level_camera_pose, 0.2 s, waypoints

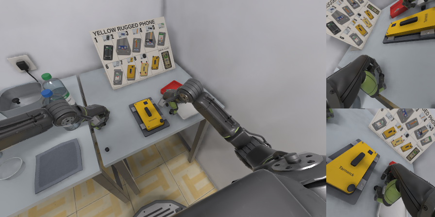R 32 518 445, 1 100 0, -48 0 88, 13, tips 17 27 106, 17 67 108, 6 43 74, -10 41 66, -21 40 59. L -269 535 372, 1 100 0, -28 0 -96, 3, tips 18 -33 107, 19 -58 108, 7 -45 63, -10 -42 57, -22 -42 51. Base. Head -23 49. Camera 537, 0 76 66, 100 0 0
R508629361501600500452500588013t500500500i500500500m500500500r500500500l500500500 L433634343501600500472500404003t500500500i500500500m500500500r500500500l500500500 B500500500 E500500

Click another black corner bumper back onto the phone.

Rt500500501l500500499 L433632343501600500472500404000t499497498i500505497
